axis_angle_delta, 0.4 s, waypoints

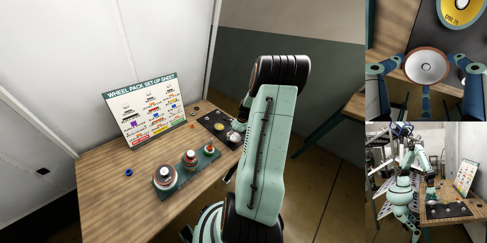R 249 -419 908, 0 -1 -100, -10 -100 1, 95, tips 0 -56 147, 48 27 147, -47 27 147. Base. Head -36 44. Camera 38 161 1536, 58 -43 -69, -59 -80 0

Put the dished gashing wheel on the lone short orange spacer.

position: 0.0 0.4 2.8; gripper: 8.0; thumb: 0.0 0.7 0.0; index: -1.0 -0.5 0.0; middle: 1.1 -0.6 0.0
base: 0.0 0.0 0.0
